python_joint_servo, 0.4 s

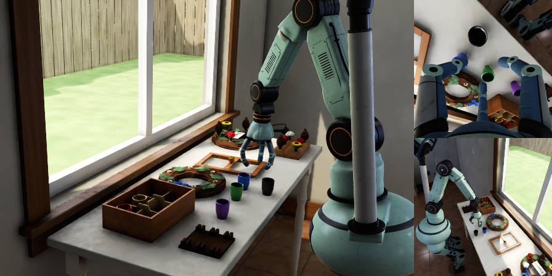R joints 30 12 129 11 30 -135, 296 -179 129, 1 0 -100, -12 99 0, 63, tips 0 -40 147, 34 20 146, -34 20 147. Torso joints 241. Base. Camera -176 1378 716, 38 -88 -30, -91 -41 4
arm.servo_j([0.521, 0.218, 2.260, 0.184, 0.520, -2.362])
arm.gripper.move(0.063)
arm.move_thumb(0.000, -0.040, 0.147)
arm.move_index(0.034, 0.020, 0.146)
arm.move_middle(-0.034, 0.020, 0.147)
torso.move(0.241)
base.move(0.000, 0.000, 0.000)

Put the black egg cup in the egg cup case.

arm.servo_j([0.641, 0.321, 2.291, 0.243, 0.401, -2.733])
arm.move_thumb(0.000, -0.039, 0.147)
arm.move_index(0.034, 0.019, 0.146)
arm.move_middle(-0.034, 0.019, 0.146)
